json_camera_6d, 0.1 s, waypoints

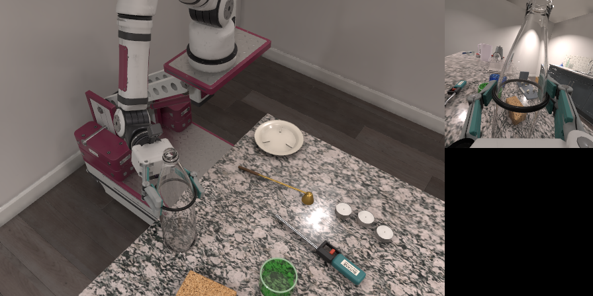R -87 97 807, 50 64 -58, -85 23 -48, 80. Camera 1752, 0 -68 -74
{"arm": {"position": [-0.087, 0.097, 0.807], "rotation": [0.168, -0.734, -0.658, -0.849, 0.232, -0.475], "gripper": 0.080}}

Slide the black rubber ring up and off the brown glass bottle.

{"arm": {"position": [-0.087, 0.097, 0.807], "rotation": [0.158, -0.728, -0.667, -0.850, 0.243, -0.467], "gripper": 0.075}}
